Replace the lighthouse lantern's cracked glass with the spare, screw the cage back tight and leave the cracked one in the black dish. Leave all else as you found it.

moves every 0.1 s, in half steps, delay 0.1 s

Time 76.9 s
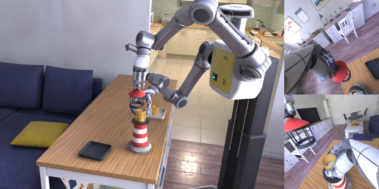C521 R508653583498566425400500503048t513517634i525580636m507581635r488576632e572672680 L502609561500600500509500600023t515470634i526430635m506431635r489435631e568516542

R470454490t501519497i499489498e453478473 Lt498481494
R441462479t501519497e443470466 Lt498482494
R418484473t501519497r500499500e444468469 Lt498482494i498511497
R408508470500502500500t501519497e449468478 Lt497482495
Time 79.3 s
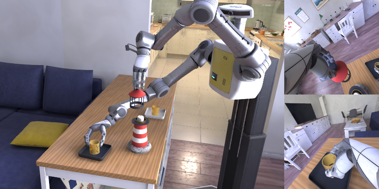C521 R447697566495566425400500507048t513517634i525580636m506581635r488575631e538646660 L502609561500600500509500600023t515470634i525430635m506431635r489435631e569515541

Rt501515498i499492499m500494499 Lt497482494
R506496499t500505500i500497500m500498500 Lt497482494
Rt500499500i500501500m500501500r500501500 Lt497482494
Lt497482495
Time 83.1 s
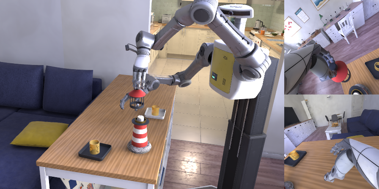C521 R493678653478571433405500532079t511503634i525598636m507598636r488600631e596652740 L502609561500600500509500600023t515470633i525430635m506431635r489435631e569516541

R573508580501510498500 Lt496482495
R573508583503510500500 Lt496482495
R573508583503510500500 Lt496482494
R572508582501510498500 Lt496482494
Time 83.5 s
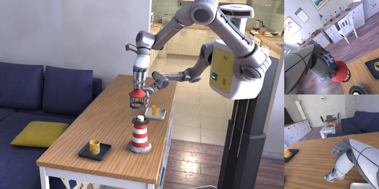C521 R509680671473572436408500539079t511503634i525598636m507598636r488600631e617643750 L502609561500600500509500600023t515470634i525430635m506431635r489435631e569516541

R572508582501510498500 Lt496482494
R573508583503512500500 Lt495482495m501506497
R572508582503512500500 Lt495482495
R572508582503510500500 Lt495482495
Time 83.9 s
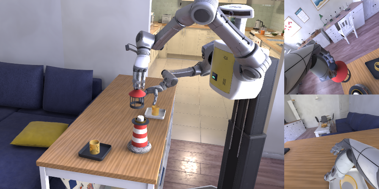C521 R524682689468573439412501547079t511503634i525598636m507598636r488600631e638631755 L502609561500600500509500600023t515470633i525430635m507431635r489435631e568516541

R572508582503510500500 Lt495482495m500506498
R572508582501512498500 Lt496482495
R572508582501512498500 Lt496482494
R570508581503510500500 Lt496482495
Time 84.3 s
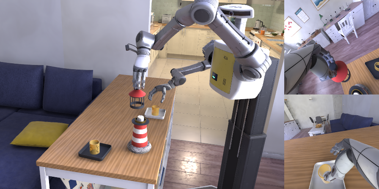C521 R539684707464574443416501554079t511503634i525598636m507598636r488600631e655615756 L502609561500600500509500600023t515470634i525430635m507431635r489435631e568516541

R565508574503510500500 Lt496482495
R552506558503508500500 Lt496482495i498512496
R535504540503506500500 Lt496482495
R519500519 Lt496482495
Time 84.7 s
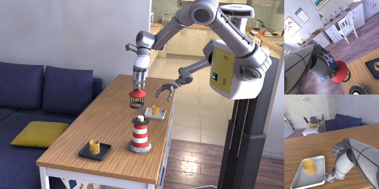C521 R551685722461575447419500559079t511503634i525598636m507598636r488600631e663604756 L502609561500600500509500600023t515470634i525430635m507431635r489435631e568516541

Lt496482495
Lt496482495
Lt496482495
R501500496 Lt496482494
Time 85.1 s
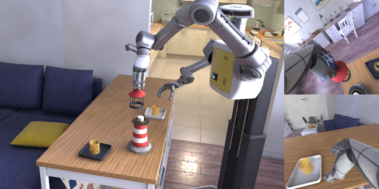C521 R553686723461576448420500559079t511503634i525598636m507598636r488600631e664603756 L502609561500600500509500600023t515470634i525431635m507431635r489435631e568516541

R493502483 Lt496482494
R484504464e505558479 Lt496482495
R472510440e506592465 Lt496482495
R462514420e494614454 Lt496482495
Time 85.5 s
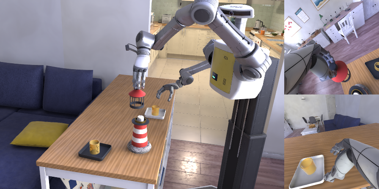C521 R549687716461576447420500559079t511503634i525598636m507598636r488600631e665615751 L502609561500600500509500600023t515470634i525431635m507431635r489435631e568516541

R458516415 Lt496482495
R460520422 Lt496482495i498511497
R467524439 Lt496481495
R476526458500500500500e481566461 Lt496482494
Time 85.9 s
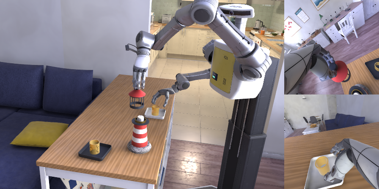C521 R539692700461576448420500560079t511503634i525598636m507598636r488600631e660637741 L502609561500600500509500600023t515470634i525430635m507431635r489435631e568516541

R481524471e488558459 Lt496482494
R488520476e489544467 Lt496482494
R493510485e492522484 Lt496482495
Re496508495 Lt496482495
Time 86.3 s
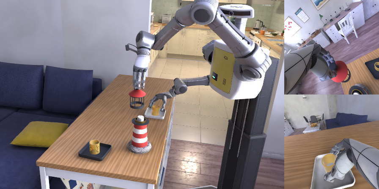C521 R536697695461576447420500560079t511503634i525598636m507598636r488600631e658647734 L502609561500600500509500600023t515470634i525430635m507431635r489435631e568516541

R503500500 Lt496482495
Lt496482495
Lt496482495
Lt496482495
Rt500502500i500499500m500497500r500497500 Lt496482495
Rt501503500i500497500m500495500r500495500 Lt496482494
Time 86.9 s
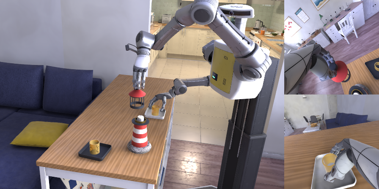C521 R536697695461576447420500560079t511503634i525598636m507598636r488599631e658647734 L502609561500600500509500600023t515470634i525430635m507431635r489435631e568516541

Rm500495500 Lt496482494
Rt501503500i500497500m500495500r500495500 Lt496482495
Rt501503500i500497500m500495500r500495500 Lt496482495
Rt501503500m500495500r500495500 Lt496482495
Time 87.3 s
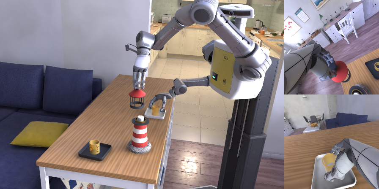C521 R536697695461576447420500560070t511507634i525595636m506592636r488593631e658647734 L502609561500600500509500600023t515470634i525430635m507431635r489435631e568516541

Rt501504500i500497500m500495500r500495500 Lt496482495
Rt501504500i500497500m500495500r500495500 Lt496482495
Rt501504500i500496500m500495500r500495500 Lt496482495
Rt501504500i500497500m500494500r500495500 Lt496482494
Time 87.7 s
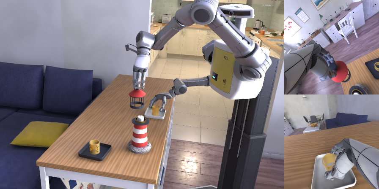C521 R536697695461576447420500560060t512512634i525591636m506585636r488587631e658647734 L502609561500600500509500600023t515470634i525430635m507431635r489435631e568516541

Rt501504500i500496500m500494500r500495500 Lt496482494
Rt501504500i500496500m500494500r500495500 Lt496482495
Rt500499500i500495500m500500499r500495500 Lt496482495
Ri500495499r500495500 Lt496482495
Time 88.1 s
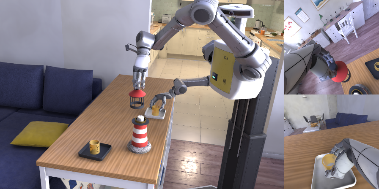C521 R536697695461576447420500560053t513514634i525586636m506580636r488580631e658647734 L502609561500600500509500600023t515470634i525430635m507431635r489435631e568516541

Ri500494500r500495500 Lt496482495
Rt500501500i500495500r500495500 Lt496482495
Ri500495500r500495500 Lt496482495
Rt500502500i500499500r500501500 Lt496482494m499506498
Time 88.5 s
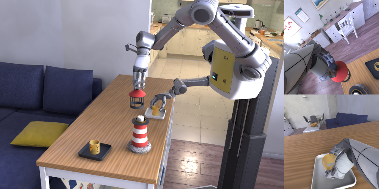C521 R536697695461576447420500560051t512513634i525580636m506581635r488574631e658647734 L502609561500600500509500600023t515470634i525430635m507431635r489435631e568516541

Rt501509499i499496499m500499500 Lt496482494
Rt501516498i499493498m500497499 Lt496482495
Rt501519497i499490498m500496499 Lt496482495i499512496
Rt501517498i499489498m500495499 Lt496482495
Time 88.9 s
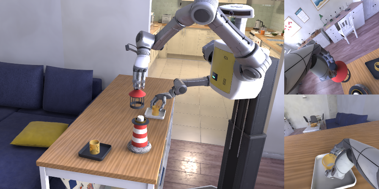C521 R536697695461576447420500560048t513516634i525580635m506581635r488575632e658647734 L502609561500600500509500600023t515470634i525430635m506431635r489435631e568516541

R503488500t501518498i499487498m500494499r500498500 Lt496482495
R503472500t501518498 Lt496482495
R501450491500498500500t501518497 Lt496482495
R496428475500496500500t501518497 Lt496482495
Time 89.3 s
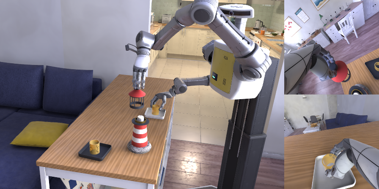C521 R536693695461576447420500560047t513516634i525579636m507580635r488574632e658645735 L502609561500600500509500600023t515470634i526431635m506431635r489435631e568516541

R490424453500492500500t501518497 Lt496482495
R485436429500486500500t501518497 Lt496482494i498511496
R481444414499484502500t501518497 Lt496482494
R479446410499484502500t501518497 Lt496482495
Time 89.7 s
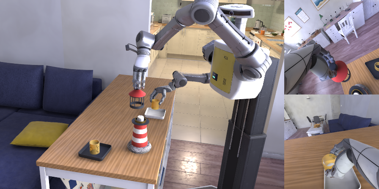C521 R533679683465576445416500554047t513516634i525579636m507580635r488574632e649650736 L502609561500600500509500600023t515470634i525431635m506431635r489435631e568516541

R479446410500482500500t501518497 Lt496482495
R480444411500482500500t501518497e399540489 Lt496482495
R480446411500482500500t500518497e394542480 Lt496482495
R480446409500482500500t500518497e384538473 Lt496482495
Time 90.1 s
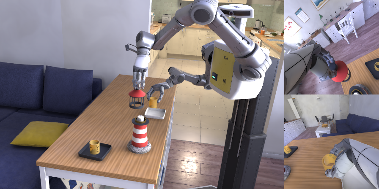C521 R528668664472575441410500543047t513516634i525579636m507580635r488574632e629659733 L502609561500600500509500600023t515470634i525431635m506431635r489435631e568516541

R479446410500484500500t500518497e377532468 Lt496482495
R480446411500484500500t500518497e375526461 Lt496482495
R480446411500482500500t500518497e372522452 Lt496482495
R480448409500482500500t500518497e372516442 Lt496482495
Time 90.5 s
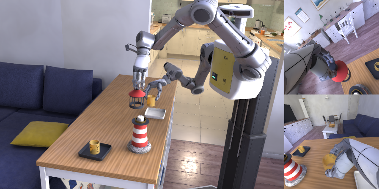C521 R523657645479576438405500532047t513516634i525579636m507580635r488574632e602665725 L502609561500600500509500600023t515470634i525431635m506431635r489435631e568516541

R478452408500484500500t500518497e378508433 Lt496482495
R479456406500484500500t500518497e386504425 Lt496481495
R479462406500486500500t500518497e399500422 Lt496481494
R479468403500486500500t500518497e408496419 Lt496482494
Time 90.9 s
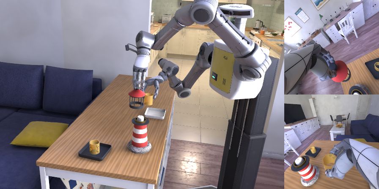C521 R518648625487576436402500520047t513516634i525579636m507580635r488574632e577666709 L502609561500600500509500600023t515470634i525431635m506431635r489435631e568516541

R478474400500486500500t500518497e421492418 Lt496482494
R478480400500488500500t500518497e434490417 Lt496482495
R478484400499490502500t500518497e443490419 Lt496482495
R477486399499490502500t500518497e450488419 Lt496482495
